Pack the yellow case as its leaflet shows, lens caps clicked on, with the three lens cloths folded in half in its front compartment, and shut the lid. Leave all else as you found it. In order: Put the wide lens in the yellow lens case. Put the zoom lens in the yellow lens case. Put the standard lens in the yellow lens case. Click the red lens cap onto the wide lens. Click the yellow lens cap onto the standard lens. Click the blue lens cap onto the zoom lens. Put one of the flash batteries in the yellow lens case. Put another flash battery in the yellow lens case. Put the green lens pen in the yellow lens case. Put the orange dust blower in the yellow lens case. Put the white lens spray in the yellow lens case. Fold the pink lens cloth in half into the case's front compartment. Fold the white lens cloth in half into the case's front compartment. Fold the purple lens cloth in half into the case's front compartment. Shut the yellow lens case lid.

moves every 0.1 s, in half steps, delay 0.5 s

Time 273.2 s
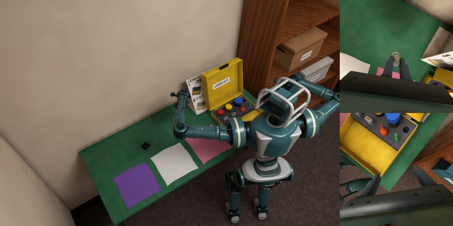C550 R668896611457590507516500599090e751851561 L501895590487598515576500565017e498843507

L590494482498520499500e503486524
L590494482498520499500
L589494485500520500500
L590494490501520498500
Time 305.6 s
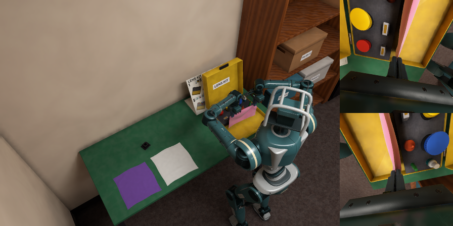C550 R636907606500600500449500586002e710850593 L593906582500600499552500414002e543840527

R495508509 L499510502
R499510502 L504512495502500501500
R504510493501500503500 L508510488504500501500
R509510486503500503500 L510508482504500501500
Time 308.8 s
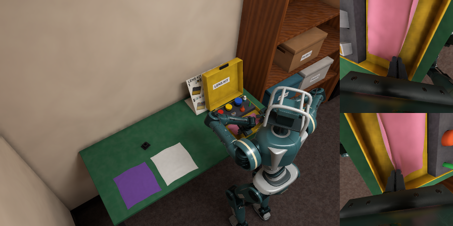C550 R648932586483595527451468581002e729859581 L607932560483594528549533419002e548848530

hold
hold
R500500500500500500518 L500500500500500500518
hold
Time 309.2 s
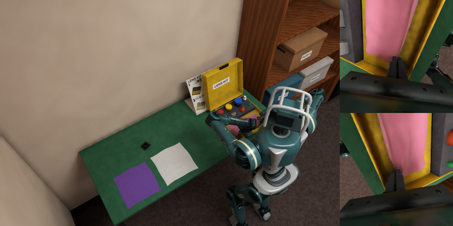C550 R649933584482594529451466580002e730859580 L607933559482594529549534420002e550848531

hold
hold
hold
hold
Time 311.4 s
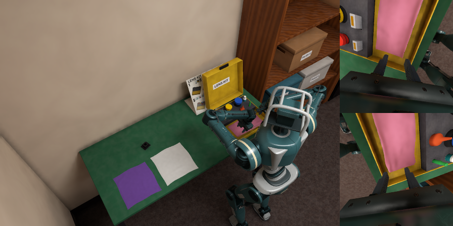C550 R648915586488598519449478583049e729852582 L606915561489598519551522417049e544839527

hold
hold
hold
B500501500
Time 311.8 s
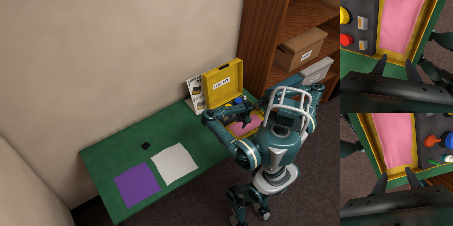C550 R646908588494599511448488585050e725850585 L605908563494599511552512415050e542837525

B500503500
B500506500
B500508500
B500510500
B500512499
B500515499
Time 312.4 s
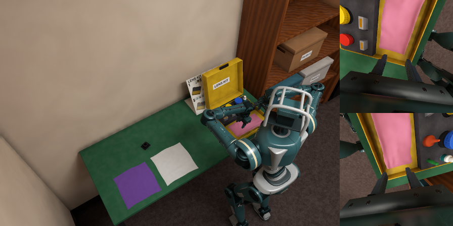C550 R646907588494599510448488585050e725850585 L605907563494599511552512415050e541837525

B500517500
B500519500
B500520500
B500522500
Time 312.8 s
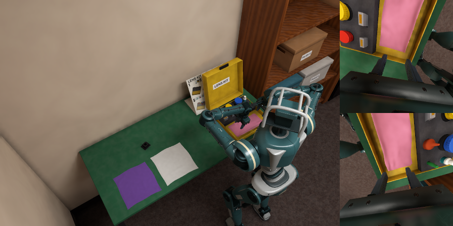C550 R644908587493599510448488585050e722850583 L602907561494599511552512415050e539837524

B501525500
B501527499
B500528499
B500529500
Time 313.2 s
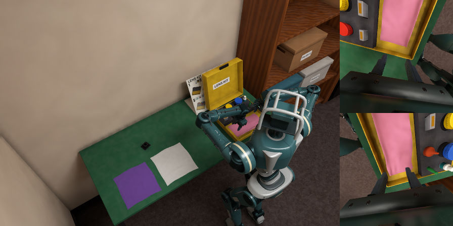C550 R638908583494599510448488585050e716850579 L597907558494599511551512415050e533837520

L500500500 B500531500
B500533499
B500534499
B500535500
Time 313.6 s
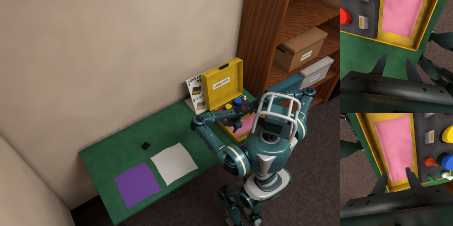C550 R628908578494599510448488585050e707850574 L587907553494599511551512415050e523837515

B500536500
B500537499
B500538499
B500538499
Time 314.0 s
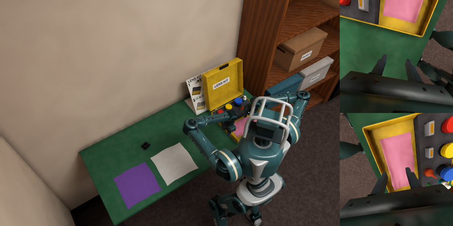C550 R619908572494599510449488585050e696850567 L577907547494599511551512415050e512837508

B500539500
B501540500
B501540499
B500540499
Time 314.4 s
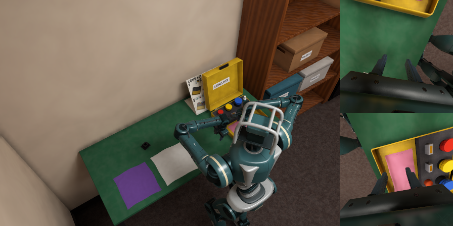C550 R604908563494599511449488585050e682850559 L562907538494599511551512415050e498837500

B500540499
B500540500
B500540500
B500540499
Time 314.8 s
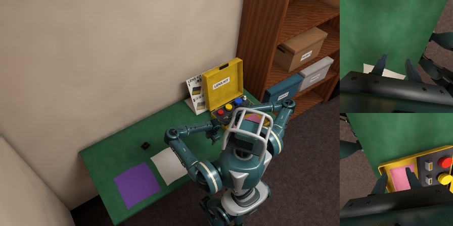C550 R589908554494599511449488585050e668850550 L547907529494599511551512415050e484837492

B500539499
B500538500
B500538500
B500538499
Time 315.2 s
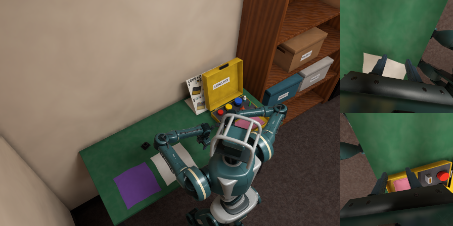C550 R574907545494599511449488585050e653850541 L532907521494599511551512415050e469837483

B500537499
B501535499
B501533500
B500532500
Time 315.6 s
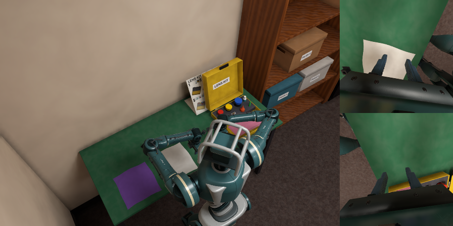C550 R560908537494599511449488585050e638850532 L518907512494599511551512415050e454837475

B500531500
B500530499
B500529499
B500527500
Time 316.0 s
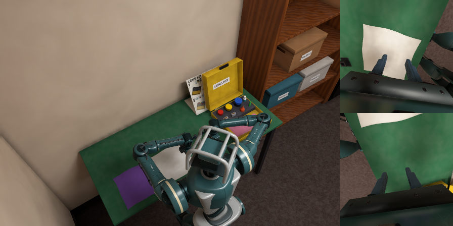C550 R546907528494599511449488585050e624850524 L504907504494599511550513415050e440837467

B500525500
B500523500
B500521499
B500519499
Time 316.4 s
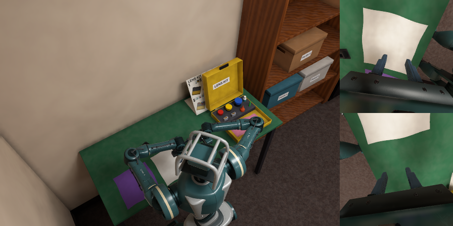C550 R534907522494599511449488585050e613850517 L492907497494599511550512414050e428837460

B500517500
B500514500
B500512500
B500511500
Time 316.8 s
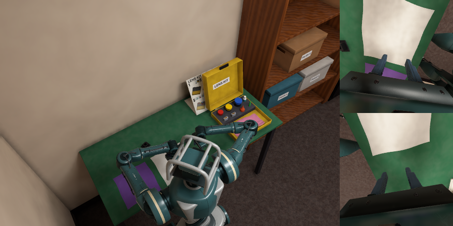C550 R524907516494599511449488585050e603850512 L482907492494599511550512414050e419837455

B500509500
B500506500
B500503500
hold
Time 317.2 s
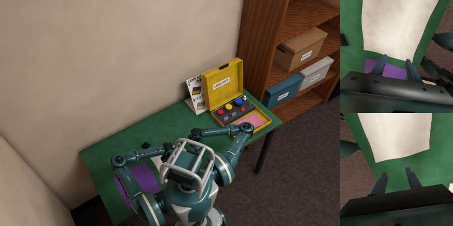C550 R518907512494599511450488585050e597850508 L476907488494599511550512414050e412837451

hold
hold
R497504501 L497504501
R494512504498500499500 L494512504498500499500
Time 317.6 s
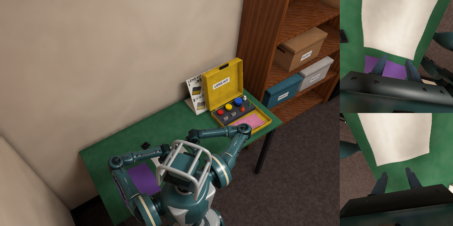C550 R515907510494599511450488585050e593850506 L473907486494599511550512414050e409837449

R490528511495500496500 L488528511495500496500
R484540518493502496500 L482540515493500496500
R479548520493502496500 L477550518491502495500
R478554522491502495500 L477554520491502495500
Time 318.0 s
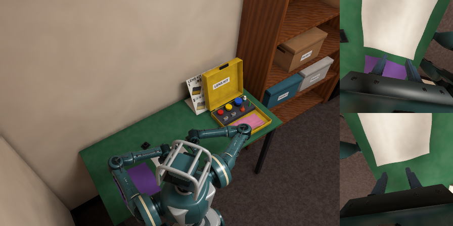C550 R515908510494599511450488585050e593850506 L473907486494599511550512414050e409837449

R478556522491502495500 L477556520491502495500
R479552518493500496500 L477554518493502496500
R485548514496500499500 L485548514494500498500
R491544509498500499500 L491544509498500499500
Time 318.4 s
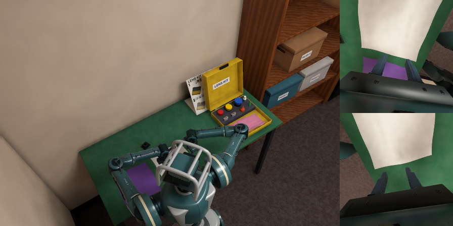C550 R512914513496600507450492586050e590852508 L470914488496600507550508414050e408841449

R497540508 L496540507e506518502
R496534505 L496536505e506514502
R497526501 L499526502500500500500e506512502
R499520502 L499520502
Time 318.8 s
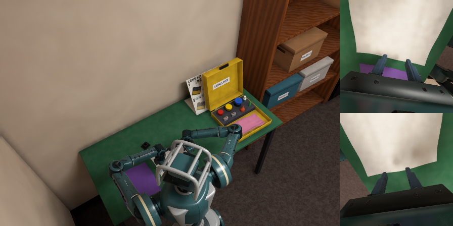C550 R507926517500600501450500587050e582857511 L465926493500600501549501413050e407849448

R500514500 L499514502
R500510500 L500510500
R500506500 L500506500
R500504500 L500506500
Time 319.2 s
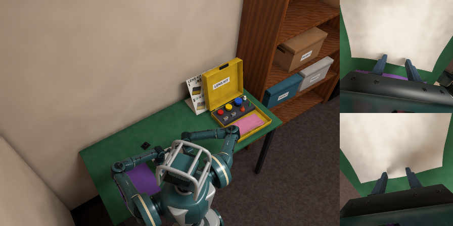C550 R506934519500600500451500587050e579861512 L464935494500600500549500413050e408854449

hold
hold
R500504500500500500493 L498506499500500500493
hold
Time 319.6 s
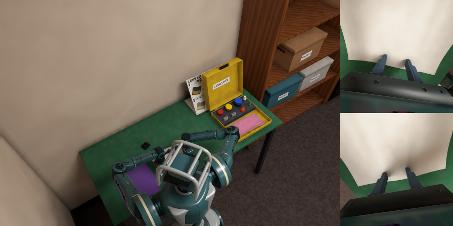C550 R506937519500600500451500587050e578863512 L464937494500600500549500413050e409856449

hold
hold
R499504502500502500493 L500504500500500500492
hold
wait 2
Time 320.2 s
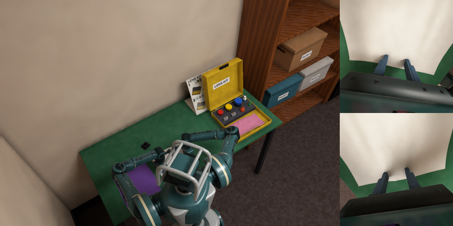C550 R506937519500600500451500587043e578863512 L464937494500600500549500413044e409856449

R499504502499500502493 L498506499500500500493
hold
hold
hold
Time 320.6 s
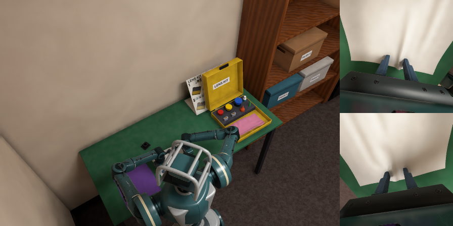C550 R506937519501600500451500587037e578863512 L464937494500600500549500413037e409856449

R499504502502500501493 L498504499499500502493
hold
R501504503500500500500
hold
R499504504500500500493 L497506501498500499493
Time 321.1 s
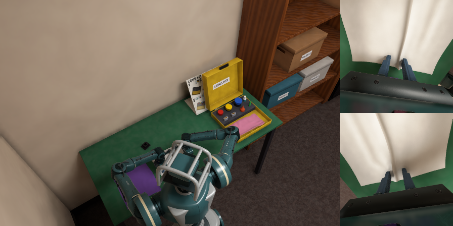C550 R506937519500600499451500587031e578863511 L464937494500600500549500413031e409856449

hold
R499504502
hold
R499504502500500500493 L500504500500498500494
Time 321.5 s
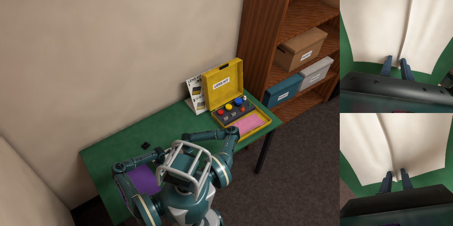C550 R506937518500600500451500587024e578863511 L464937494500600500549500413025e409856449

hold
L498506499500500500500
hold
R499504502502500501496 L500504500500500500495
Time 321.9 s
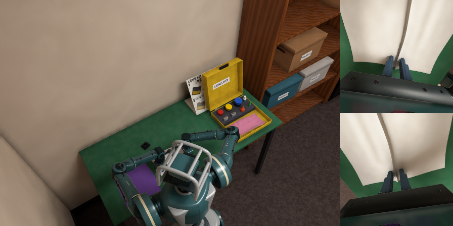C550 R506937519500600500451500587018e578863512 L464937494500600500549500413018e409856449

hold
hold
hold
R501504503500500500495
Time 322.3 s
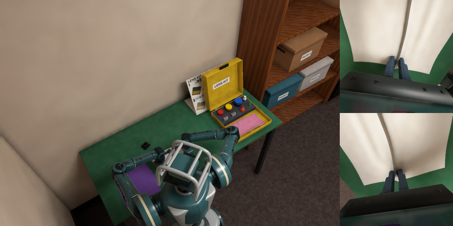C550 R506937519500600500451501587012e578863512 L464937494500600500549500413013e409856449

hold
hold
hold
hold
hold
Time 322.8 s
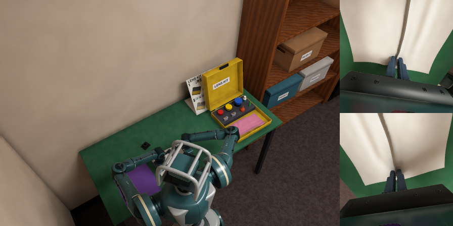C550 R506937519500600500451500587006e578863512 L464937494500600500549500413007e409856449

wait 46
R499502502 L497502501
R499498502 L497500501
R499490502 L499492502500500500495
R500482500 L500484500
R501474498 L501476498
R501468498e503480503 L501470498
R500460500 L502462501
R500452500 L502456501
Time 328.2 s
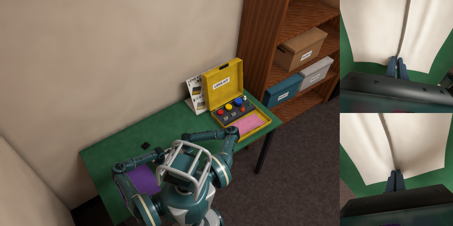C550 R506937519500600500451500587002e578863512 L464937494500600500549500413006e409856449

R500446500 L500450500e494468498
R500446500 L500448500e494466498
R500444500 L500446500e494468498
R500444500e502490501 L501446498e495472496
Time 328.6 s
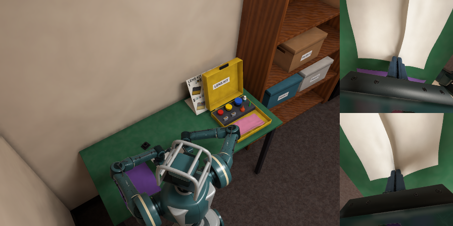C550 R506931519500600501451500587002e579860512 L464931494500600500549500413002e408853448

R500442500e502480501 L500444500e496470494
R501446498e501476503 L502448501e497472497
R501446496 L503448499
R502446494 L503446497
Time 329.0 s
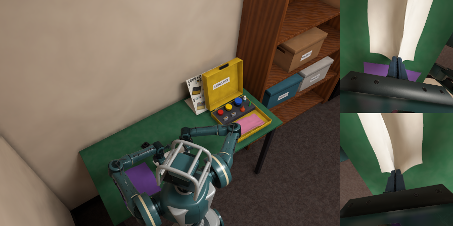C550 R506919519500600501451500587002e580855512 L464920494500600500549500413002e407847448

R503446492 L504448493
R505446491 L507450492
R506450489 L508452490
R506458489 L506458489
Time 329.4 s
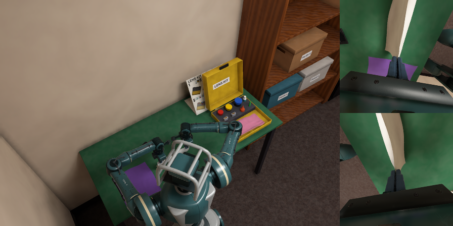C550 R506907518500600501451500587002e581851512 L464908494500600500549500413002e406841447

R502470494 L504472495
R501484496 L503486499
hold
L500498500
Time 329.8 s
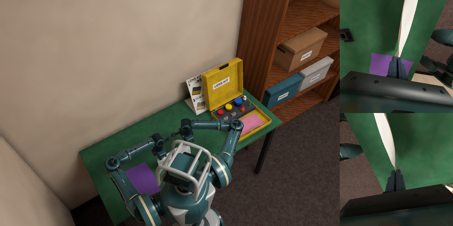C550 R507895517500600501451500587002e582847512 L465897492500600500549500413002e405835446

hold
hold
hold
hold
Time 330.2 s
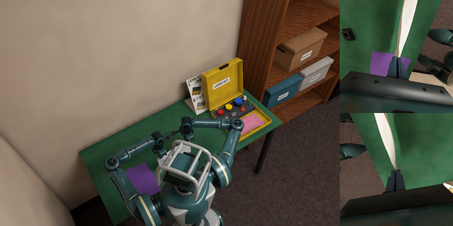C550 R508889515500600501451500587002e582845512 L466891491500600500549500413002e405832446

hold
hold
B500498500
B500496500
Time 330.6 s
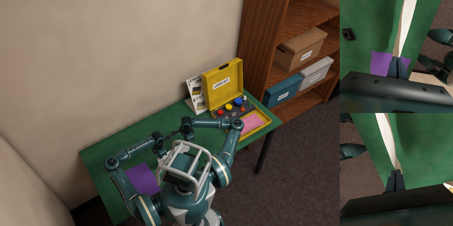C550 R508889515500600501451500587002e582845512 L466891491500600500549500413002e405832446

B500493500
B500491500
B500489500
B499487500
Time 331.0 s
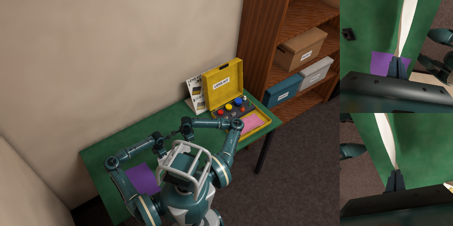C550 R508889515500600501451500587002e582845512 L466891491500600500549500413002e405832446

B499484500
B500482501
B500481501
B499479500
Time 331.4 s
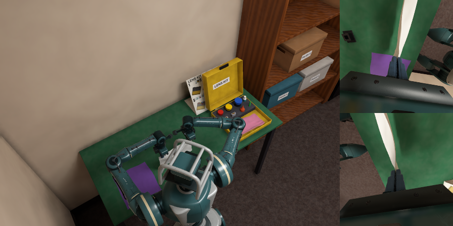C550 R510889517501600501451500587002e584845514 L469891493500600500549500413002e408832447

B499477500
B500475500
B500473501
B499472501
